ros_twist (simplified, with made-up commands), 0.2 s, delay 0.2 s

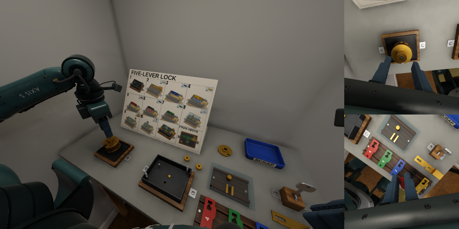R 253 -148 174, 14 14 -98, 74 -67 1, 12. L 295 377 123, 0 1 -100, -38 -93 -1, 44. Base. Head 24 34. Camera 110 36 401, 75 34 -57, 41 -91 0

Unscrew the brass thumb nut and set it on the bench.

right_twist: {linear: {x: 0.000, y: 0.000, z: 0.000}, angular: {x: 0.00, y: 0.00, z: 0.00}}
right_gripper: {position: 0.000}
left_twist: {linear: {x: -0.001, y: 0.000, z: -0.081}, angular: {x: -0.04, y: 0.00, z: -0.08}}
left_gripper: {position: 0.034}
cmd_vel: {linear: {x: 0.000, y: 0.000}, angular: {z: 0.00}}
head: {pan: 0.00, tilt: 0.00}
